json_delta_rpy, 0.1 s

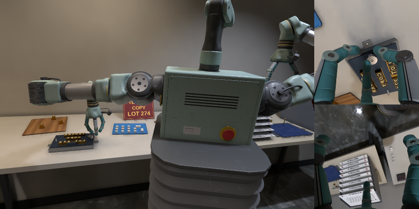R 326 -383 412, 0 0 -100, 51 86 0, 142, tips 0 -82 147, 71 41 147, -71 41 147. L 320 507 67, 0 -6 -100, -89 -45 3, 30, tips 0 23 146, 20 -12 146, -20 -11 146. Base. Camera -565 120 519, 96 6 -29, 8 -99 6

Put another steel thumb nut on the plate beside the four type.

{"left": {"position": {"x": 2.4, "y": -4.3, "z": 3.1}, "rotation": {"roll": -0.3, "pitch": 0.0, "yaw": 1.1}, "middle": {"middle_x": 0.4, "middle_y": -1.1, "middle_z": -0.1}}}
